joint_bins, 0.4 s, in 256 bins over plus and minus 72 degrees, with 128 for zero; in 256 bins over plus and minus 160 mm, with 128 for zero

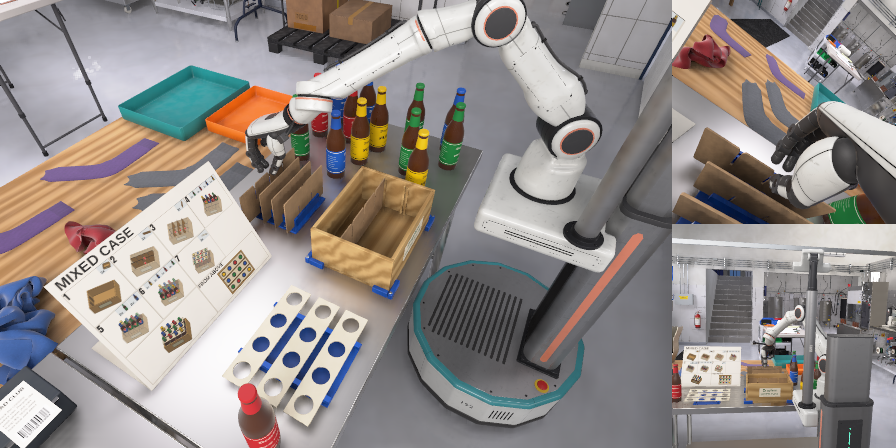R joints -27 37 85 -51 30 54, 761 303 132, 8 0 -100, 100 0 8, 13, tips 21 49 177, 34 83 178, 9 83 178, -14 57 94, -30 55 85. Torso joints 521. Base. Camera 137 1034 859, 34 -61 -71, -88 -48 0

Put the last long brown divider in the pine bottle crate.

128 130 129 123 125 135 24 128 128 128 128 128 128 128 128 128 128 128 128 128 128 128 128 128 128 128
